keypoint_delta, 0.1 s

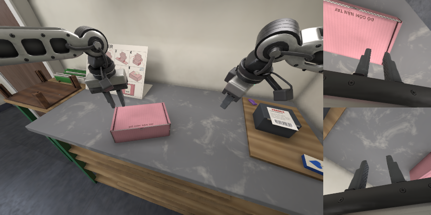R 231 241 333, 4 94 34, -75 25 -61, 38. L -162 265 351, 5 99 11, -98 7 -18, 26. Base. Head -11 39. Camera 1217, 0 63 78, 100 0 0

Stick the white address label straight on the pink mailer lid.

R549503478516481523520501510 L473495550487499484487505483 B500500500 E501500
